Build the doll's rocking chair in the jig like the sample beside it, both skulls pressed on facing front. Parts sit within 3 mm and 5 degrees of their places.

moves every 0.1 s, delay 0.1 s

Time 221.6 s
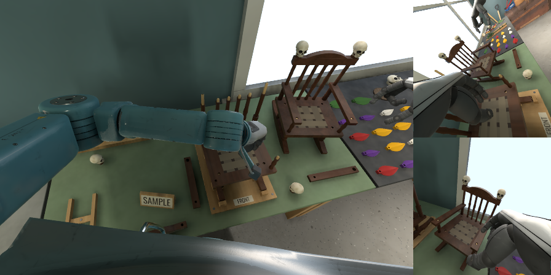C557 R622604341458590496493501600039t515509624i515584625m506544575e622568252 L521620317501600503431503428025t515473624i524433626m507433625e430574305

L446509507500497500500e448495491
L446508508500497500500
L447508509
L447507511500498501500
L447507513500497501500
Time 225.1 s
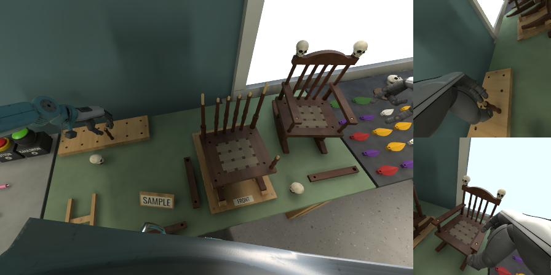C557 R622603341458590496493501600039t515509624i515584625m506544575e622568252 L399654358500600500448500415023t515472624i524434626m506434625e381564281

L500506500
hold
hold
Lt500495500i500506500m500505500
hold
Lt500495500i500506500m500505500
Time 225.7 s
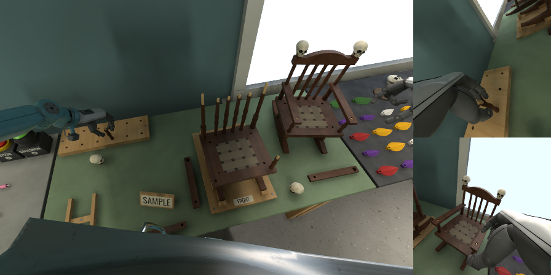C557 R622603341458590496493501600039t515509624i515584625m506544575e622568252 L399655358500600500448500415019t515470624i524437626m507436625e382566281

Lt500495500i500506500m500505500
Lt500496500i500506500m500505500
Lt500496500i500507500m500505500
Lt500495500i500507499m500505500
Lt500497499i500502499m500501499
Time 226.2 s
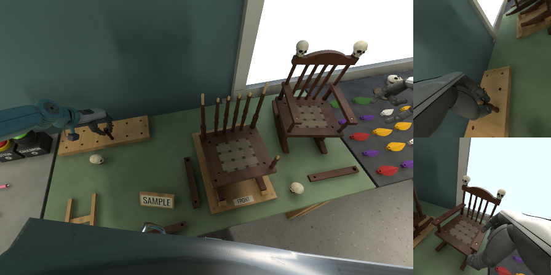C557 R622604341458590496493501600039t515509624i515584625m506544575e622568252 L399655358500600500448500415005t515465625i524446626m507443626e382566281

hold
hold
Lt501497499
hold
hold
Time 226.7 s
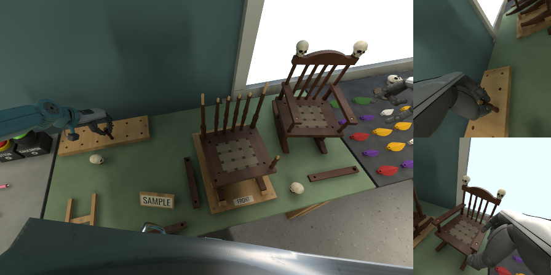C557 R622604341458590496493501600039t515509624i515584625m506544575e622568252 L399655358500600500448500415005t515464624i524445626m507442625e382566281

L500492500
L500484500
L501478499
L504477498500501500500
L510479495500502500500
